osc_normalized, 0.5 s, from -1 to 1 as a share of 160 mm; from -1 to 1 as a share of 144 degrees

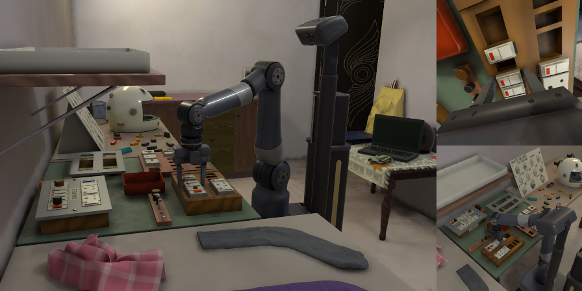R 394 151 34, 0 0 -100, -100 -3 0, 62. Base. Camera 614 1330 462, -24 -94 -25, -97 25 1

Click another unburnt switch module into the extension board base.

[-0.011, -0.024, 0.092, 0.000, 0.000, 0.000, -0.13, 0.000, 0.000, 0.000]
